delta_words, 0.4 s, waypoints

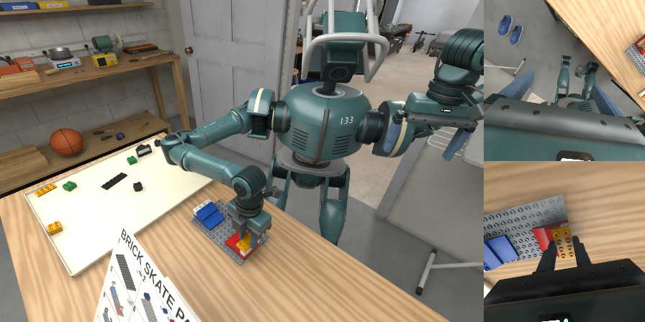R 15 569 398, 0 100 -2, 73 -1 -68, 31. L 392 305 444, 0 100 0, -97 0 26, 110. Base. Camera 626, 0 60 80, 100 0 0

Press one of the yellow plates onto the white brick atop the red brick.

R down 2 tipaway 1 open 10 L left 1 near 2 tipaway 0 B500500500
